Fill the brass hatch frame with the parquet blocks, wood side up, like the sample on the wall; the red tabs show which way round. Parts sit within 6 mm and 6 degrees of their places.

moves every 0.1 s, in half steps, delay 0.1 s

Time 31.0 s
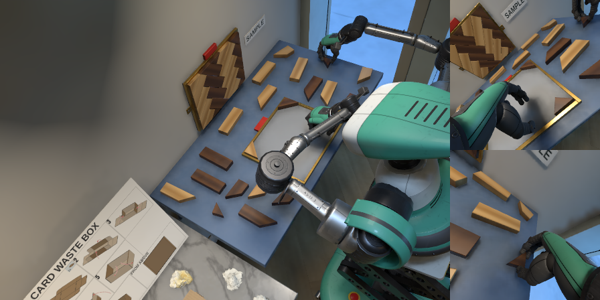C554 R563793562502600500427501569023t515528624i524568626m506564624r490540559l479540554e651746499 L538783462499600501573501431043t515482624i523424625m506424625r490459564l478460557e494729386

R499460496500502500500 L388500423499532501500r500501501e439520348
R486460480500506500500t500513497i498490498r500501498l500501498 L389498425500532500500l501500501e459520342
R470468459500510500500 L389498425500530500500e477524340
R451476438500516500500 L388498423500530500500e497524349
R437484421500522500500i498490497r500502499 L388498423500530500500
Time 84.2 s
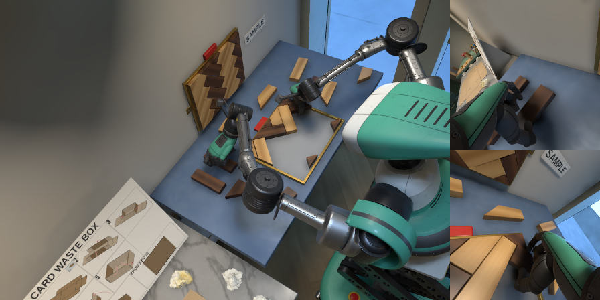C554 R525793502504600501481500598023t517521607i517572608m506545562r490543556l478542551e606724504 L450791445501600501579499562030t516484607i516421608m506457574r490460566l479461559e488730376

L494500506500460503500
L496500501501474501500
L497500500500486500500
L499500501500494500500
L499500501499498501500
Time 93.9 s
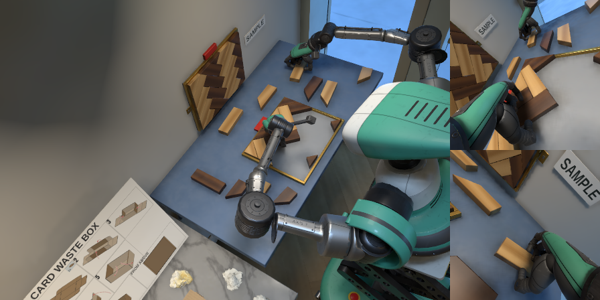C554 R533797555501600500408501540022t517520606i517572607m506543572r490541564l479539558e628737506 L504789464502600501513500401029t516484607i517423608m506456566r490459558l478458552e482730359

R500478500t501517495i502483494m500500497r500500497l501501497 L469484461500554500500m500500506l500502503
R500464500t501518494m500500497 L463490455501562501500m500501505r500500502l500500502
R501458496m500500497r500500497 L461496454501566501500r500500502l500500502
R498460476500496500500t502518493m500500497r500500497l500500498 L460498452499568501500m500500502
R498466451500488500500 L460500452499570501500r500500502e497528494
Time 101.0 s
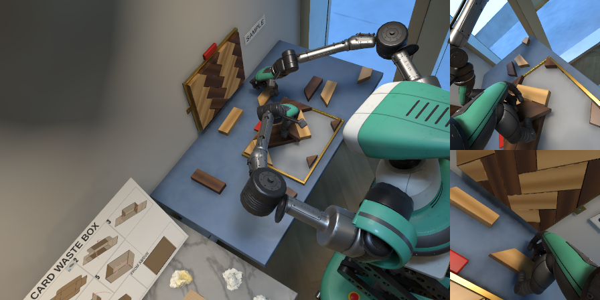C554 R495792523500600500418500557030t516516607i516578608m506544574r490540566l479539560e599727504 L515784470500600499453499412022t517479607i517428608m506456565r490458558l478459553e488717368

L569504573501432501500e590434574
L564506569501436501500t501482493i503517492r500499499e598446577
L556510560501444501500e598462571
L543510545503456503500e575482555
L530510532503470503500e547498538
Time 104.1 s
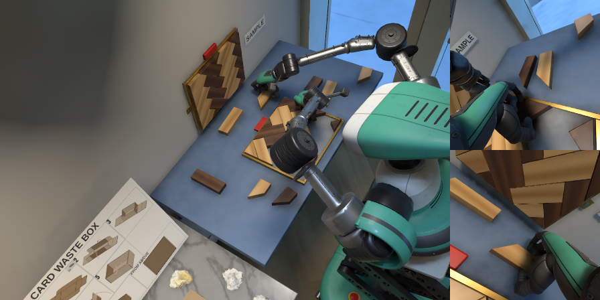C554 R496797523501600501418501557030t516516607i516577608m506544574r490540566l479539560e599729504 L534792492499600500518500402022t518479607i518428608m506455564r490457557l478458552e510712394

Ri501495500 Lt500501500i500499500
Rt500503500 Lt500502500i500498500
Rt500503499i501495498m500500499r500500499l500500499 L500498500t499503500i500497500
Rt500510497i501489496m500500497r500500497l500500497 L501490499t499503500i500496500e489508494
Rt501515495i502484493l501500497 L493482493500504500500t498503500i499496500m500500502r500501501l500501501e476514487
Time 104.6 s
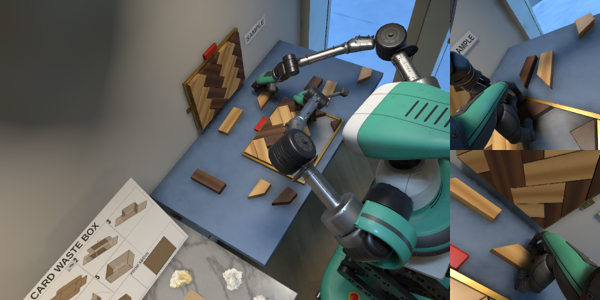C554 R496797523501600501418501557023t516520607i517573608m506544573r490540566l479539559e599729504 L533792492499600500518500402026t518481607i518426608m506455564r490457557l478458552e509713394

Rm500500497r500500497 L474476480500508500500t499502500m500501505r500501502e456518468
Rt502517495i503483494m500500497r500500497l501501497 L450472465500512500500m500500506r500503504l501502503
Rm500500497 L427478451500516500500i499500500m500500506r500502506l501501503
R500494500m500500497r500500497 L410486440500520500500m500500506l501501505
R500486500i503483493m500500497r500500497l500500498 L400494433500524500500r500500504e434526410
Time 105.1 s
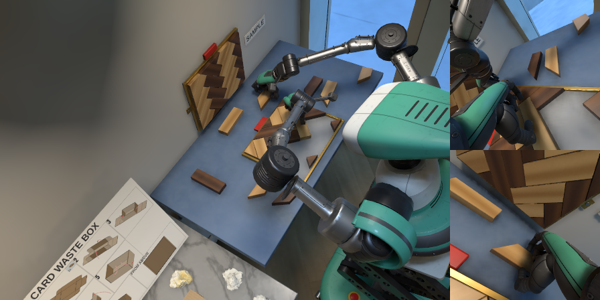C554 R496797523501600500418501557022t517521607i517572608m506544568r490540561l479540555e599729504 L521787484499600500508500400029t516484607i517423608m506456570r490460562l478460555e497717384

R500474500 L395496427500524500500l500501504e443532410
R501462499t501517494m500500497r500501497l500500498 L393498426499524499500r500500502l500500502e451538410
R501456487499498499500 L395498427499526499500r500500502e460546415
R503460466499490499500 L393498429500526500500e468550424
R505470438500482500500m500501498r499501499l500501499 L393498429499526501500e478544431
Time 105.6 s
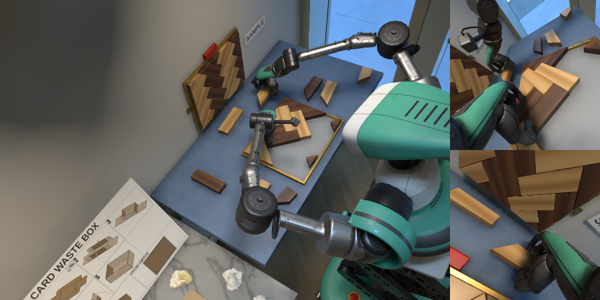C554 R496789521502600500417501556022t517521607i517572608m506544564r490541557l479540552e600726504 L493786465500600500486500401029t516484607i516423608m506456574r490460566l478461559e483726360

R509480411500474500500 L395500427499526501500e485540441
R510486390500468500500 L393498429500526500500e490536456
R512492377500464500500r500501499l500501499 L392500427500526500500e494532463
R512498371499462499500 L392500427499526501500e497526477
R512498368499462499500 L393502429499524501500e499520490
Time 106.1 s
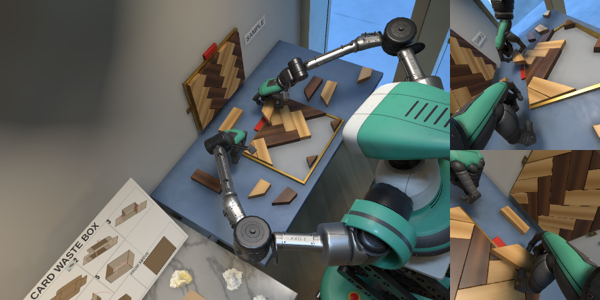C554 R498785495501600501405501531023t517521607i517572608m506545563r490542556l478541551e604723503 L465786446500600501464501407029t516484607i516423608m506456574r490460566l479461559e479736345

R513500367497462500500 L399506432499524501500e499518504
R513504367497460500500 L406512436499522501500e499518516
R510506373499462499500 L422514448499520501500e500514528
R510508384499466499500 L443514464499514501500
R509508402499472501500 L464510476499508501500
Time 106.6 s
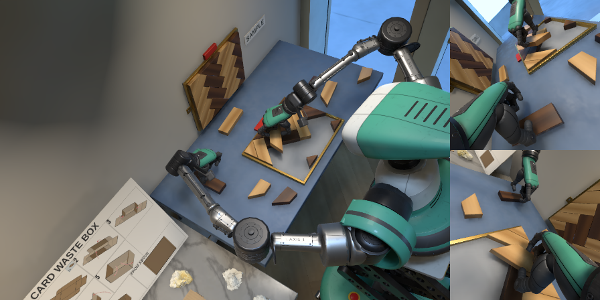C554 R501786458502600501400502494023t517521607i517572608m506545563r490542556l478542551e597720501 L440789429500600500445500416029t516484607i516423608m506456574r490460566l479461559e478742349

R509510428499478501500 L483506486499504501500
R505508455497486500500 L493500496
R503504477499494499500
R500500492500498500500
hold
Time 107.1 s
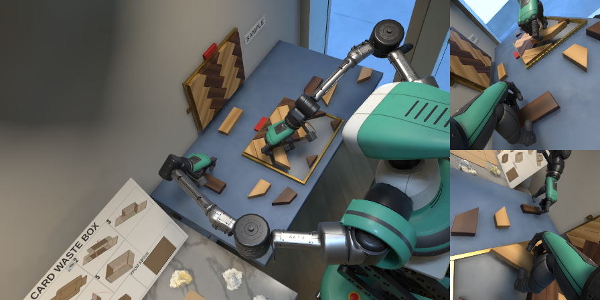C554 R502788446502600500401502483023t517521607i517572608m506545563r490542556l478542551e592721500 L437790427500600500444500417029t516484607i516423608m506456574r490460566l479461559e479742350

hold
R501500501
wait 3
R496504501 L501508496500502500500
R492512503500498500500 L501516493501504501500
R494520503e493504499 L500522494
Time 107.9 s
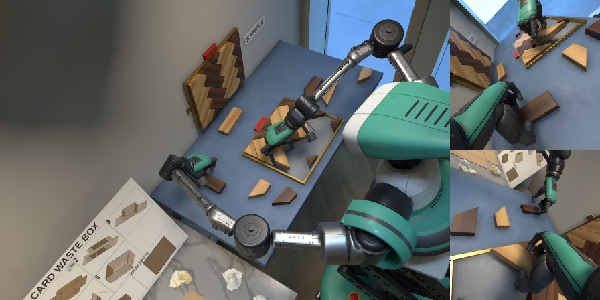C554 R501789447501600500401501483023t517521607i517572608m506545563r490542556l478542551e592721500 L437791426499600500443500418029t516484607i516423608m506456574r490460566l479461559e479743350

R500520500e496500499 L500522497
R501516499 L501518499
R501512499 L500510500
R497508500
R494504500
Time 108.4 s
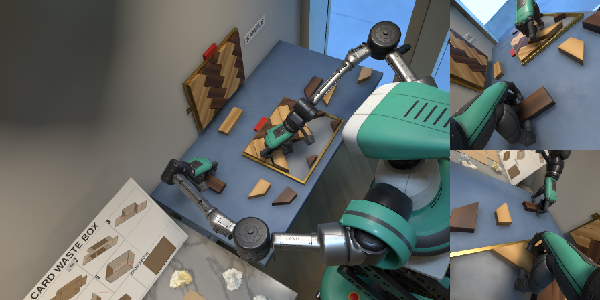C554 R501793447501600500402501482023t517521607i517572608m506545563r490542556l478542551e591722500 L437796426499600500442500418029t516484607i516423608m506456574r490460566l479461559e478745349

R493500501
R492500503
hold
hold
hold
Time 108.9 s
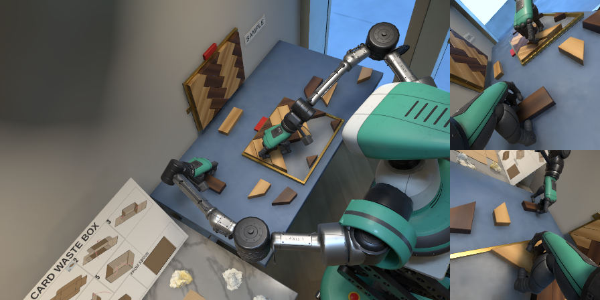C554 R499794447501600500402501482023t517521607i517572608m506545563r490542556l478542551e589723499 L437796426499600500443500418029t516484607i516423608m506456574r490460566l479461559e478745349

Rt500509497i501491497 Lt500494500i500505500
Rt500499500i500499500 L500500500
R499502501i500501500 Lt500494499i500505500
R499500501t500498500i500502500 Lt500501499i500501499
R500490500t498498500i499503500 Lt500496498i501506497m500500499r500500499l500500499
R503480503500502500500t499497500i500504501 Lt501490497i502512495m500500497r500500497l500500497
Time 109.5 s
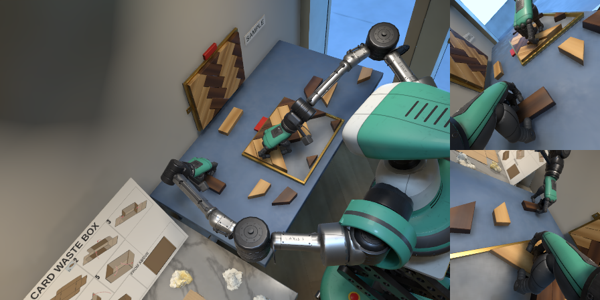C554 R499794448501600500402501482025t517519607i517573608m506545563r490542556l478542551e589723499 L437796426499600500443500418024t516480607i516427608m506456574r490460566l479461559e478745349

R516472518500506500500i499505500m500499503r500499502l500499502 L503500500t501484496i503515494l501500497
R531472539500510500500m500499506r500499504l500499503 L503498500m500500497r500500497
R549476565500516500500t500500499l501497504e574498519 L501490499t502483495i503516494m500500497r500500497l501499498
R563482581500520500500m500500506r500499506l501499505e596504522 L500480500m500500497l500500498
R574490596500524500500m500500506r500499505e612520520 L500466500m500500497r500500497l500500498
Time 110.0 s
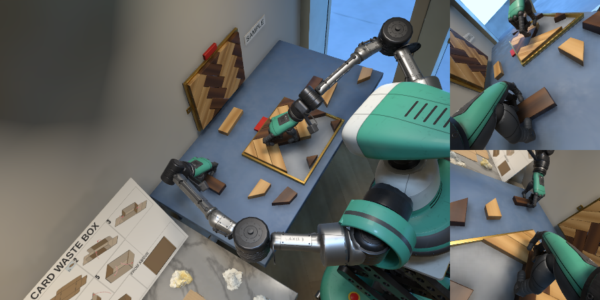C554 R508787460501600500400501493030t516516607i516578608m506544569r490541561l479539555e605722503 L437794426499600500443500418022t517479607i518428607m506456569r490460561l479460555e478744349

R580496604500526500500i500499500r500499504l500500503e620534515 L504456501m500500497r500500497l500500498
R583500607501528499500m500500503r500500502e620546506 L524460507500494500500
R582498608501528499500r500500502l500500502e615552495 L545466517500486500500m500500497r500499497l500499498
R583498607501528499500e610560485 L571476522499480499500
R583498607501526499500e602562477 L592482529501476499500
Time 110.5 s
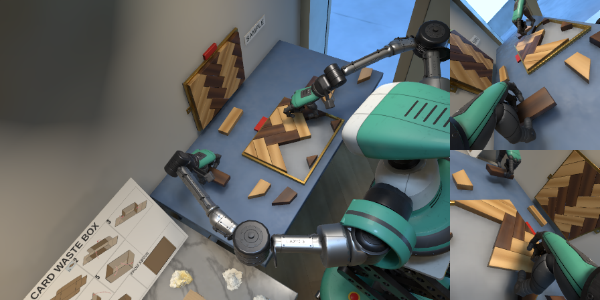C554 R528786485500600499401500516029t516516607i516577608m506544574r490540565l478539559e631731505 L444786428499600500448499415022t517479607i518428607m506456565r491459558l479459552e478741345

R582500608501526499500 L608492536501470499500m500499498r499499499l500499499
R582504608501528499500 L615496540501468499500e507476462
R576512600501526499500 L618500540501468499500e505470480
R567516589503522500500 L618500540501468499500t501483493r500498499
R551518567501516499500 L619500539500468497500
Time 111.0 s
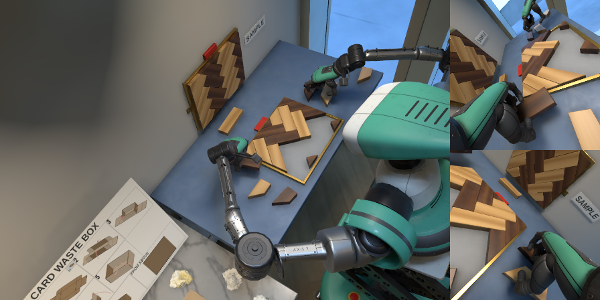C554 R550789513500600500408500540029t516516607i516577608m506544574r490540566l478539559e657750495 L475784439499600500476500403023t517479607i518428607m506455563r490458556l478458551e480734334

R536516546501512499500e517524483 L619498541500468497500
R519510527501508499500 L618500540500466500500
R509504514 L616504539500466500500
L608508536501470499500e513456566
L594510533500472497500e513464566
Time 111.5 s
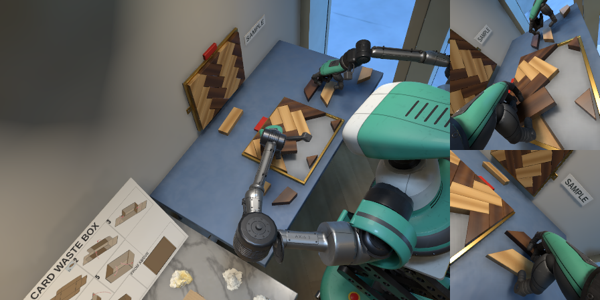C554 R556791520501600500411501545029t516516607i516577608m506544574r490540566l478539559e660753492 L503785449499600500502500400023t518479607i518428608m506455563r490457556l478458551e481725342

L571510525500478497500e515474559
L550506518501486499500
L528504508501492499500
L513500504500496500500
hold
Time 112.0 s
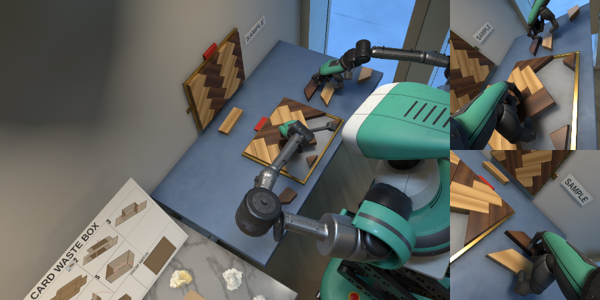C554 R556791520501600500411501545029t516516607i516577608m506544574r490540566l478539559e659754492 L517787454500600501517501401023t518479607i518428608m506455563r490457556l478458551e484718355

hold
hold
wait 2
R504508496 L499502504500498497500
R506516494 L499504510500496494500
R504522496499500499500 L499508510
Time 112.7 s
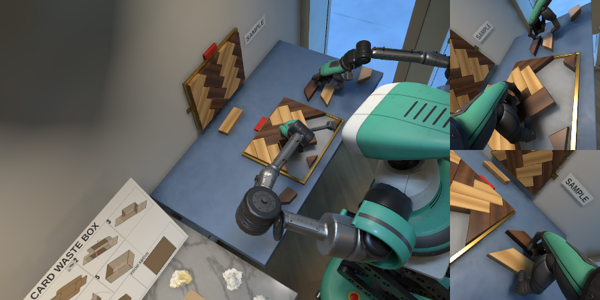C554 R556792519501600500411501545029t516516607i516577608m506544574r490540566l478539559e660754492 L517788455501600500518500402023t518479607i518428608m506455563r490457556l478458551e484719356

R503522500 L500512503
R503516500500500500500 L500516500
R501510499 L501516499
L501514499
L500512500
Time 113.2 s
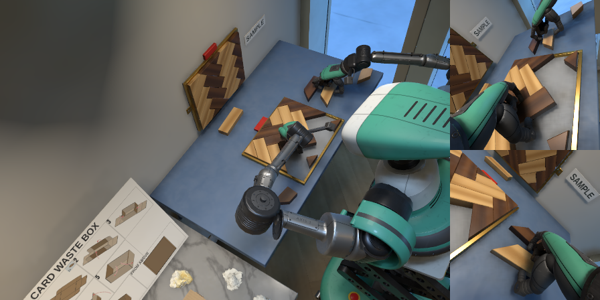C554 R557797519501600500411501545029t516516607i516577608m506544574r490540566l478539559e661754491 L517791456502600500519500402023t518479607i518428608m506455563r490457556l478458551e484721358

R500500500 L497508500
L496502501
L494500503
Ri500501500 L494498503
hold
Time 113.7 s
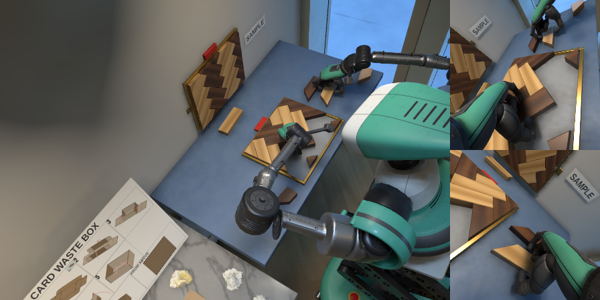C554 R557797519501600500411501545029t516516607i516577608m506544574r490540566l478539559e661754491 L516793456502600500518500402023t518479607i518428608m506455563r490457556l478458551e484722358

L499498501
hold
Ri499500500
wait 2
R500500500t500505500i500495500 L500500500t500491497i500508497
R500502500i501495500 Lt500500501i500501500
Ri501495500 Lt500501500i500499500
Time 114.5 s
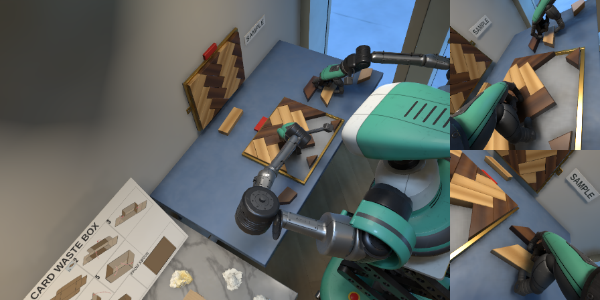C554 R557797519501600500411501545026t516518607i516576608m506544574r490540566l478539559e661754491 L516793457502600500518500402023t517479607i517428607m506455563r490457556l478458551e484722358

Ri501495500 L500498500t500502500i500498500
Rt501504499i501495498m500500499r500500499l501500499 L500492500t500503499i500496500m500500501
Rt501510497i501489496m500500497r500500497l501500498 L496482501500498500500t499505500i499494500m500501505r500500503l500500503
Rt501516495i502485493l501500497 L480474511500492500500m500502507r500502506l500501504
R500498500i502486494m500500497r500500497 L459472524499482499500i499497500m500502508r500504505l501502506e507486510
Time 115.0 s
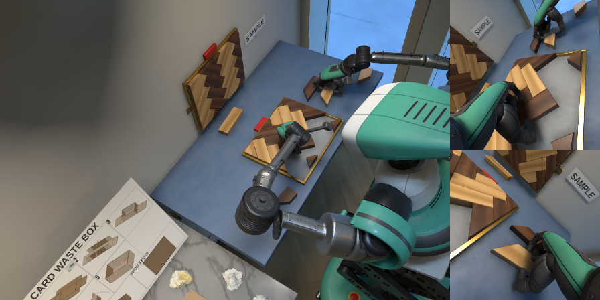C554 R557797519501600500411501545022t516521607i517572607m506544572r490540564l479539558e661754491 L515790457502600500520500402029t517483607i517423608m506456565r490457557l478458552e484721358

R500490500t502517495i503484494m500500497r500500497l501500498 L435478540497472500500t499501500m500500506r500502505l500501503e510488524
R500478500m500500497r500500497l500500498 L416484552496464501500m500499504r500499503e512496540
R500468500m500500497r500500497l500500498 L401494557494458500500m500499503r500499503l500500502e512506551
R497456497t501517494m500500497r500500497l500500498 L393494563496454499500r500500502e517504559
R488460477500494500500 L392500565496452499500
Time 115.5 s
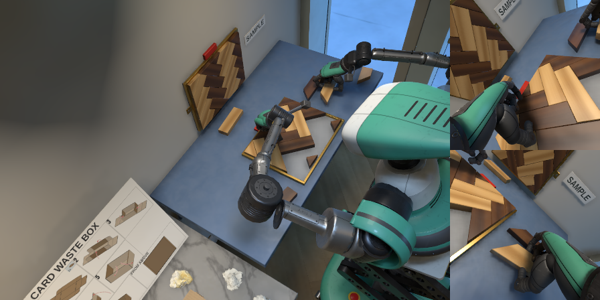C554 R556792519501600500411501545022t517521607i517572607m506544568r490540560l479540554e660754492 L495786469503600497548496412031t516485607i516422608m506456574r490459564l478460557e486720365

R477468455500488500500m500500497r500501498l500501498 L392506565496452501500r500501501
R463476430500484500500 L399510560497456500500l500501501
R451484407499480499500 L409514553497460500500r500500501
R444492392500476500500m500501498r500501499l500501499 L432514540499470501500e536530566
R441498383500472500500 L454512527499480501500l501500501
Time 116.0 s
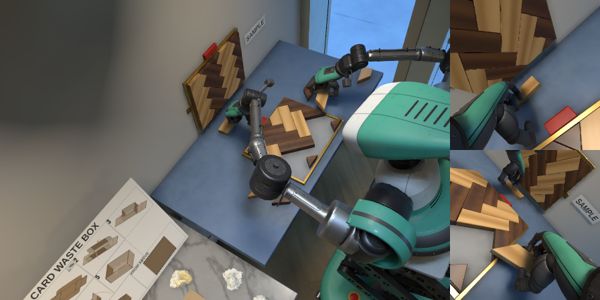C554 R547785503501600500406501533022t517521607i517572608m506544564r490541558l478541552e655748496 L469788484507600495578491438031t516485607i516422608m506456574r490460566l478461559e493728385

R441500380499472501500 L473508516501488501500
R438500380497472500500r499501499l500501499e418436529 L487504507501494501500
R438500380497472500500e401430523
R438498380499472501500e393430515
R438502380499472501500e383438505 L500500500
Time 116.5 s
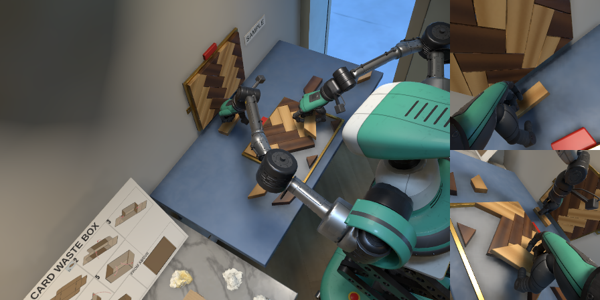C554 R531785472502600500400502508023t517521607i517572608m506545563r490542556l478542551e635733504 L464790487507600495582492444031t516485607i516422608m506456574r490459566l479461560e498732392

R438504383499474501500e378444495
R444508392499476501500e385460488
R450508403499478501500e397472482
R461508425499482501500e419486482
R473506451499488501500e446494486
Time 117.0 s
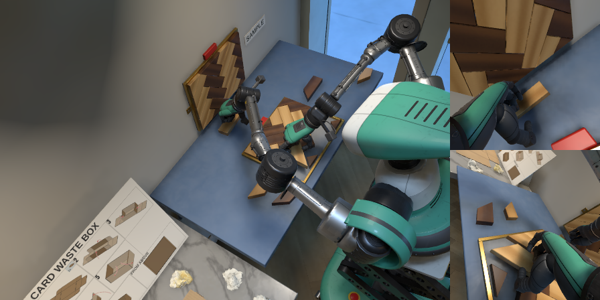C554 R516787444502600500401502486023t517521607i517572608m506545563r490542556l478542551e605720502 L464790488507600495582492444031t516485607i516422608m506456574r490459566l479461560e498732392

R484506473499494501500e473496493
R491500489
R497498497
R500498500499500501500
hold
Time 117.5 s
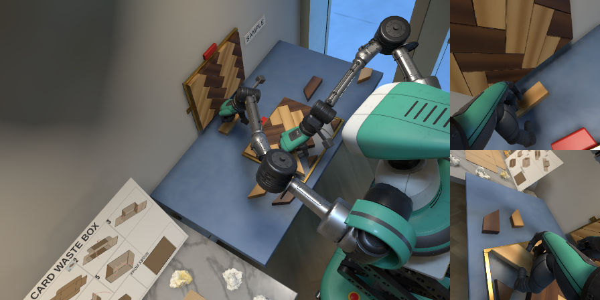C554 R513788439501600500402501482023t517521607i517572608m506545563r490542556l478542551e596718500 L464790488507600495582492444031t516485607i516422608m506456574r490459566l479461560e498732392

hold
hold
R496504499501502499500 L503506497
R493512496504502499500 L506514494497502500500
R493518496504502499500 L504518496
R499518499 L501514499500500500500
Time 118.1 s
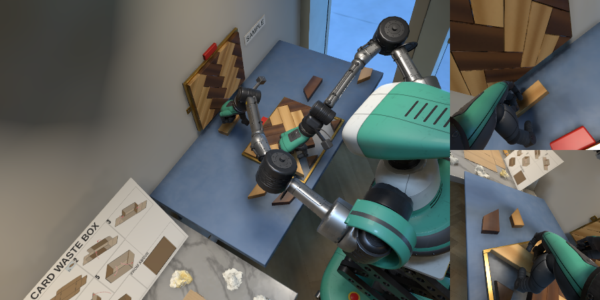C554 R512790438502600501402502483023t517521607i517572608m506545563r490542556l478542551e595719500 L465791487506600495582492443031t516485607i516422608m506456574r490459566l479461560e497732392

R500516500 L501508499
R500512500 L503504497
R500506500 L510504493
R499502501 L517504489
R497500500 L521502484i499500501
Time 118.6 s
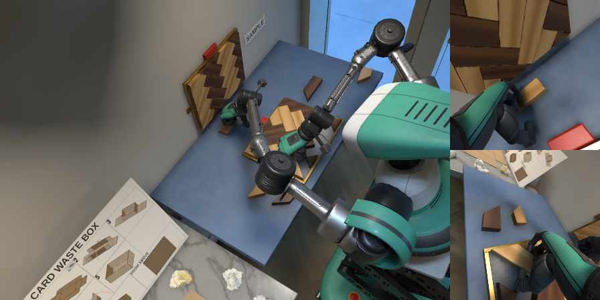C554 R511793438502600502401502483023t517521607i517572608m506545563r490542556l478542551e593720500 L465793486506600495582492443031t516485607i516421607m506456574r490459566l479461560e497732391

R496498501 L522502483
L514494489
L506488497
L496486504501498501500i500501500
L489492509501496504500
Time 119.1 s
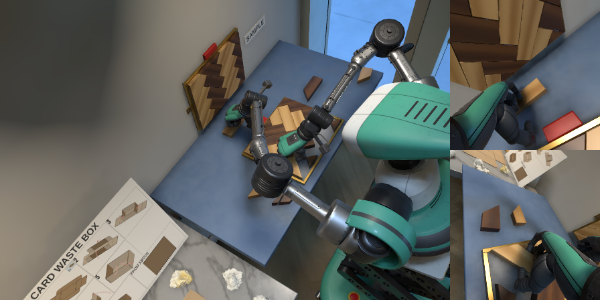C554 R511793439502600502401502483023t517521607i517572608m506545563r490542556l478542551e593720500 L469792484506600495582492443031t516485607i516421608m506456574r490459566l479461560e495730387

L477494514504492507500e514498517
R500500500 L473496519506490508500
L478496517506492508500
L486500511503494506500
L492498506
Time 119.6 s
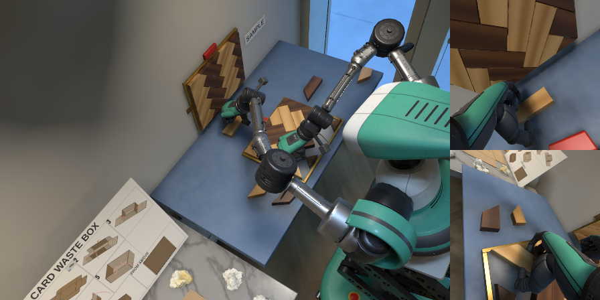C554 R511794439502600502401502483023t517521607i517572608m506545563r490542556l478542551e593720499 L464791487501600499586499448031t516485607i516422608m506456574r490459566l479461560e498730391

L496498501501498501500
hold
hold
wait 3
Rt500509497i501491498 L500506500500502500500t500499500
Rt501500500i500499500 L499512501501504501500
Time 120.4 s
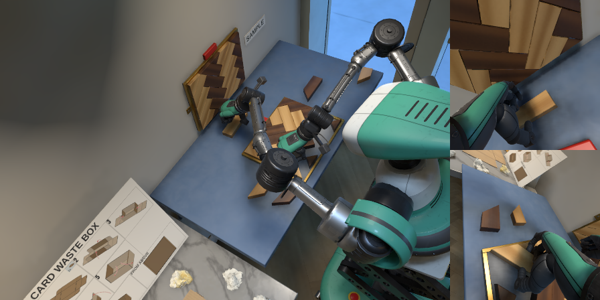C554 R511794439502600502401502483023t517521607i517572608m506545563r490542556l478542551e593720499 L462791488499600500587500450031t516485607i516422608m506456574r490459566l479461560e498731392

Rt500499500i500501500 L497518500
Rt500498500i500502500 L499518499500502500500
R500494500t499498500i500503500 L501514499
R500484503t499497500i500504500 L500508500
R507476524500506500500t499497500i499504500m500499503r500499502l500499502 L500502500
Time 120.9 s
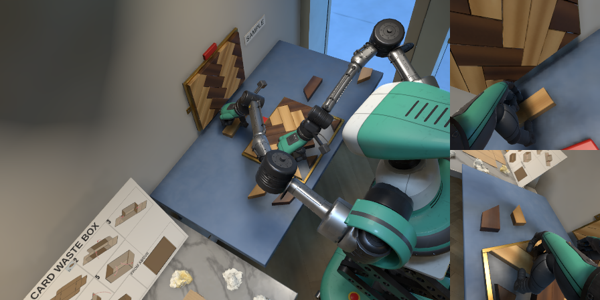C554 R511793439502600502401502483025t517519607i517574608m506545563r490542556l478542551e593720499 L462795488499600500585501448030t516484607i516422608m506456574r490459566l479461560e498733392

R515474542500510500500m500499507r500499504l500499503
R513482532500508500500m500498508l501498505
Rm500499507r500499506l501499503
R500498500m500500505l501498504
Rr500500504
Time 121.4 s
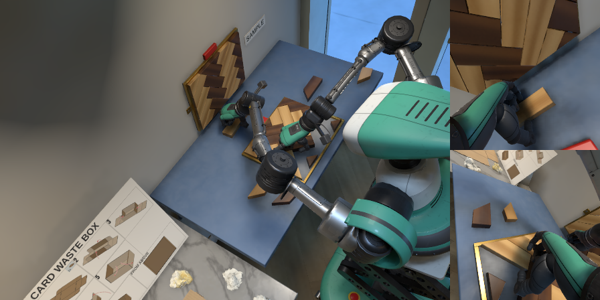C554 R513789445502600501401502488029t516516607i516577608m506543571r490541561l478540555e599720501 L462795488499600500585501448030t516484607i516422608m506456574r490459566l479461560e498733392

R501498504r500500502l501499503 Lt500498499i500502500
R509500523500506500500r500500502l500500502 Lt501495499i501504500
R516500547500512500500e540502508 L500500500t501494500i501505500
R523500573500518500500l500500501 Li501505500
R529498593500524500500 Lt500501500i500505500
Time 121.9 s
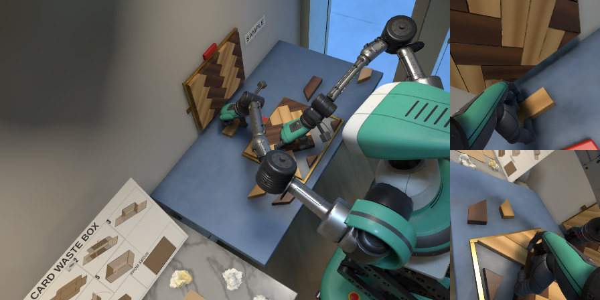C554 R514789450502600501400502492029t516516607i516577608m506543574r490540566l478539559e604720502 L462795488499600500585501448024t516480606i517425608m506456574r490459566l479461560e498733392

R535498610500528500500 Lt500500499i500503499l500500499
R538498618500528500500e591536508 Lt500492497i501509496m500500497r500500497l500500497
R539498623500530500500e586536501 Lt501485496i502513494
R538498621501530501500e575536495 Lt501484495i502514494m500500497r500500497
R538500621503530500500 L501490499t502482495i503516494m500500497r500500497l501499497
